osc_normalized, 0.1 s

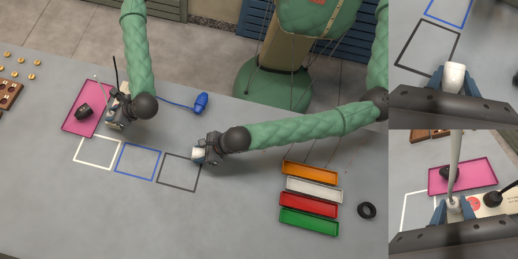R 757 -758 70, -8 -72 -69, -100 8 3, 33. L 835 -416 23, 5 -58 -82, -100 -6 -2, 44. Camera 1228 -395 1112, -41 -4 -91, -17 98 3

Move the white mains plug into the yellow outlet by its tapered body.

[0.000, 0.000, 0.000, 0.000, 0.000, 0.000, 1.00, 0.000, 0.000, 0.000, 0.000, 0.000, 0.000, 0.37]
